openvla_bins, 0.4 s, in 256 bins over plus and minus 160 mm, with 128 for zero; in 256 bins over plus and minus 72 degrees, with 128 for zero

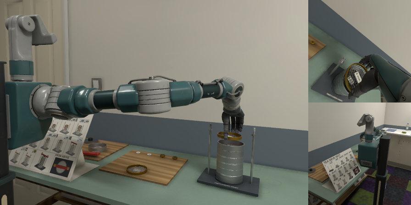R 308 130 888, -1 99 11, 47 -10 88, 91, tips 15 -11 123, 21 94 125, 4 96 125, -13 92 122, -28 89 109. Base. Camera 416, 2 -100 -10

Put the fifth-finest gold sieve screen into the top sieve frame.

130 135 128 128 128 127 202 128 128 128 128 128 128 128 128 128 128 128 128 128 128 128 128 128 128
